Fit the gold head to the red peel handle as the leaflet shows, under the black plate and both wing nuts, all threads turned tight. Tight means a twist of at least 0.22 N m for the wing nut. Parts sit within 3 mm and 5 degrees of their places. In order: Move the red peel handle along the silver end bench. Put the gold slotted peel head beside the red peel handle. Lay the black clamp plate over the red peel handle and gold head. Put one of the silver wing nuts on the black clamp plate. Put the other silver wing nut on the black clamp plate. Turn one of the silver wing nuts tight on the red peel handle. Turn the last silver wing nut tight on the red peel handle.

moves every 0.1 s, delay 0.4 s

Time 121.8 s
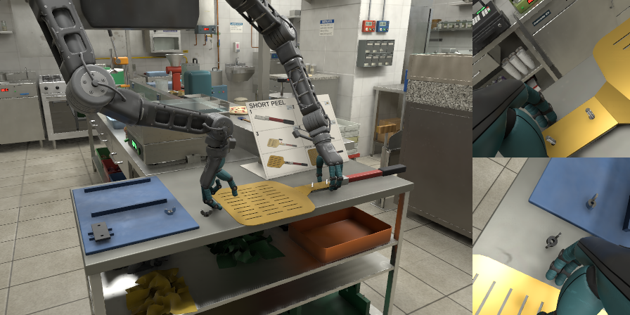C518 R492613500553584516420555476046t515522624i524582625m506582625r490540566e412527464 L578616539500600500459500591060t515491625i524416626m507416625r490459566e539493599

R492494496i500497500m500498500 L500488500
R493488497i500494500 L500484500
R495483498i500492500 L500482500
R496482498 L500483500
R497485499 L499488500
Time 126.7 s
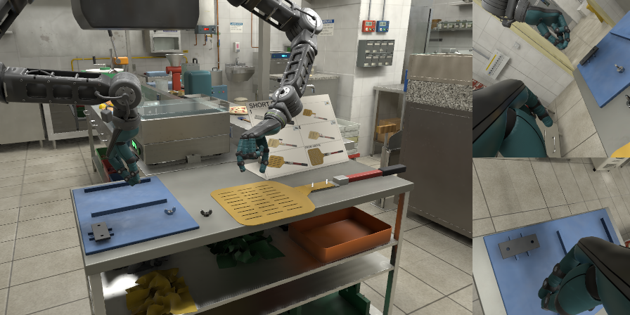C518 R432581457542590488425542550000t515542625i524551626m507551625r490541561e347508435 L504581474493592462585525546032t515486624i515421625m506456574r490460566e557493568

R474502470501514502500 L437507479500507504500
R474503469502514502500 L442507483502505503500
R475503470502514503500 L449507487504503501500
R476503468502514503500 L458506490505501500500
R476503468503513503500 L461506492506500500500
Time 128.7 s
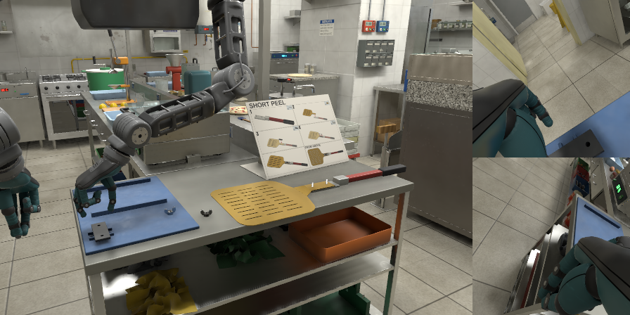C518 R391587405507598483477518596000t515542625i524551626m507551625r490541561e334491431 L411599454500600500589500545032t515486624i515421625m506456574r490460566e497529522

L500501500
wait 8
L501510500
L501520500
L501528500
L501528500500499500500
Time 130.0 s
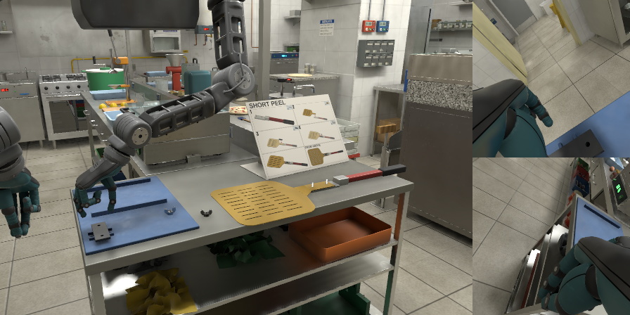C518 R391587405507598483477518596000t515542625i524551626m507551625r490541561e334491431 L411599454500600500589500545032t515486624i515421625m506456574r490460566e497529522

L501523500
L500514500
L500506500
hold
hold
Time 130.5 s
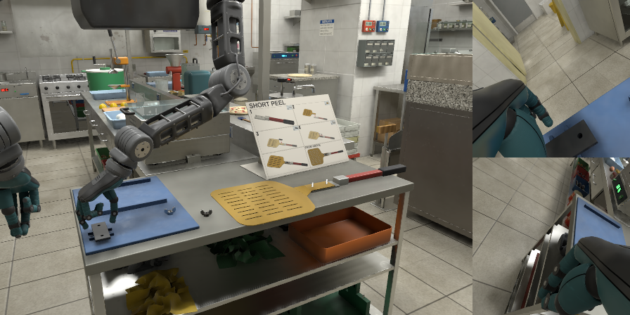C518 R391587405507598483477518596000t515542625i524551626m507551625r490541561e334491431 L411610454500600500589500546032t515486624i515421625m506456574r490460566e493529521

hold
hold
hold
hold
hold
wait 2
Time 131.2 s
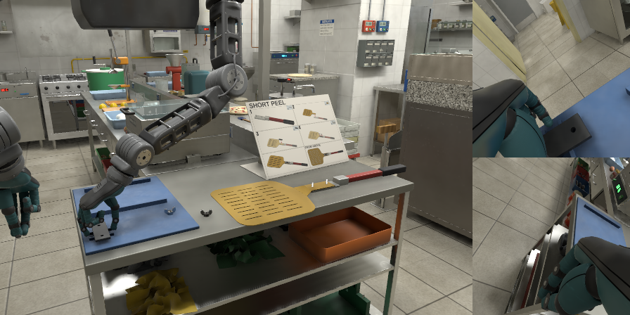C518 R391587405507598483477518596000t515542625i524551626m507551625r490541561e334491431 L411612454500600500589500546032t515485624i515421625m506456574r490460566e492529521

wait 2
Lt500498500i500501500
Lt500495500i500505500
hold
Lt500496500i500505500
Lt500496500i500505500
Li500505500
Lt500497500i500505500
Lt500497500i500505500
Lt500501500i500501500
Lt500495500i500505499
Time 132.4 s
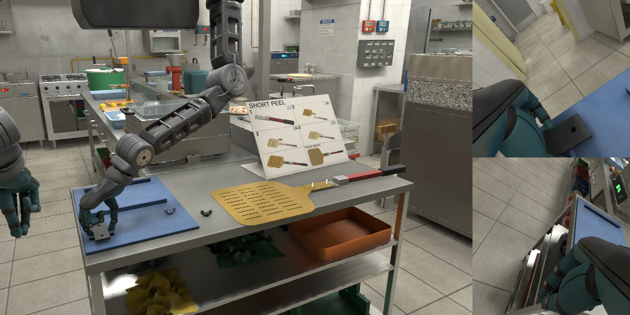C518 R391587405507598483477518596000t515542625i524551626m507551625r490541561e334491431 L411612454500600500589500546023t515480624i515428625m506456574r490460566e492529521

Lt500490498i501510497m500500497r500500497
Lt501485497i502514496
Lm500500497r500500497
Lt501485497i502514497m500500497r500500497
Lm500500497
Lm500500497r500500497
L500497500500501500500m500500497r500499497
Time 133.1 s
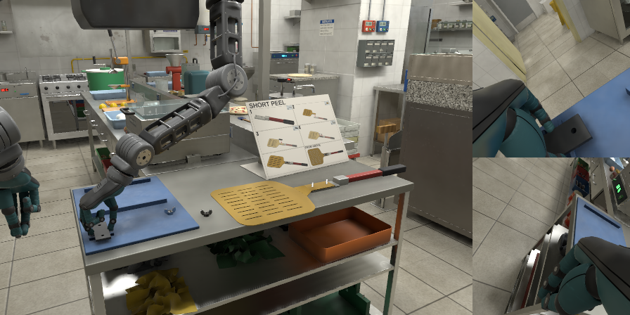C518 R391587405507598483477518596000t515542625i524551626m507551625r490541561e334491431 L411612454500600500589500546019t515477624i516432625m506456571r490460563e492529521

L501486501e510500499
L508475503498502502500m500500497r500499497
L526469510494507505500
L544471519490512508500e565493522
L555478524487515508500m500499498r500499499e574485523
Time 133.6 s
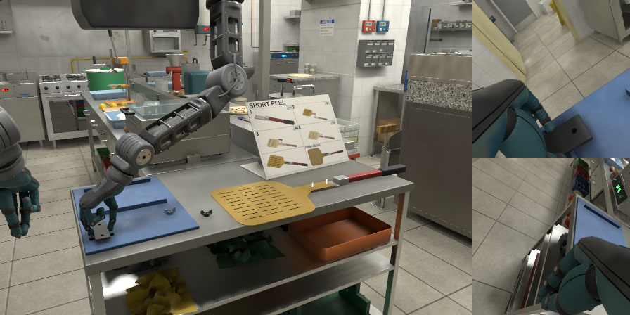C518 R391587405507598483477518596000t515542625i524551626m507551625r490541561e334491431 L411610454500600500589500545018t515477624i516432625m506456567r490459558e494529521

L558484526487516507500e571478520
L556489527488516504500e564473517
R500500500 L556492526490516500500e556469515
L557494527491516497500e549468515
L559495529493516495500e544467517
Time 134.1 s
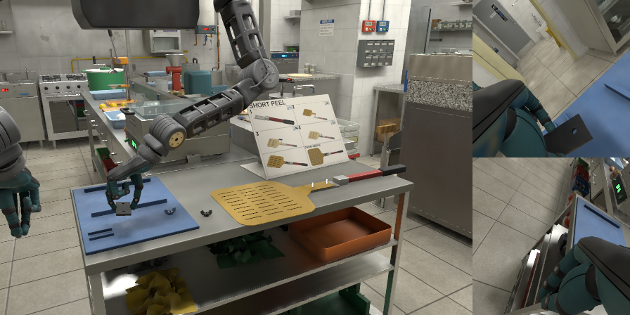C518 R391587405507598483477518596000t515542625i524551626m507551625r490541561e334491431 L431597462488598483595516526019t515477624i516432625m506455563r490458556e523524531

L561496531495517492500e539467519
L561497532497517490500e533467520
L560498532498517489500e528469521
L560500534499517488500e524470521
L560501534500517486500
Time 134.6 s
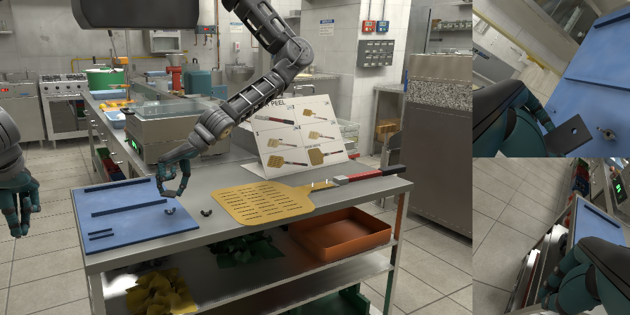C518 R391587405507598483477518596000t515542625i524551626m507551625r490541561e334491431 L460594475488595472599511496019t515477624i516432625m506455563r490457556e548508540

L560501534501517485500
L560502535503517485500
L559503536505517485500
L558504536507517484500t502485497
L558505535509517485500e507483510
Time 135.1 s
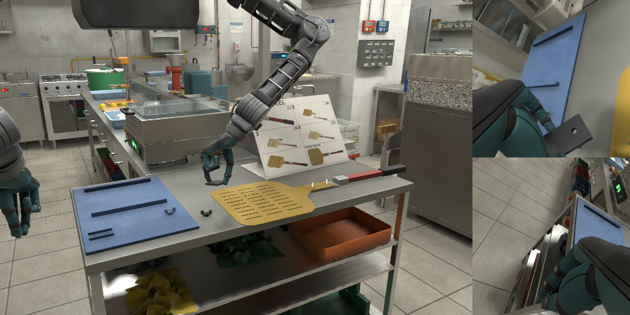C518 R391587405507598483477518596000t515542625i524551626m507551625r490541561e334491431 L491594492501596471594489467019t515477624i516432625m506455563r490457556e560493551

L558506536511517487500e506485506
L558506536513517491500e505487505
L557507537514517495500e503491504
L555509536514516500500
L551510534512515504500
